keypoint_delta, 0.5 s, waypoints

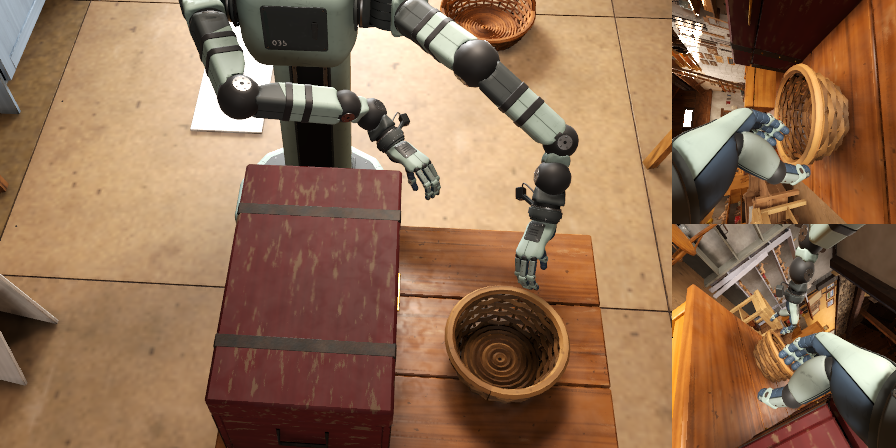R 161 1365 1013, 27 86 -44, 61 -50 -61, 50, tips 13 8 105, 18 71 106, 3 71 105, -10 71 102. L 371 1366 793, 28 88 -38, 67 10 74, 50, tips 13 -8 105, 18 -70 106, 4 -71 105, -10 -71 102. Camera 1521, -2 83 56, 100 2 0

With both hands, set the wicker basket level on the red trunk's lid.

R500500500497502502502497497t500499500i500500500m500500500r500500500 L488534493t500500500i500500500m500501500r500501500
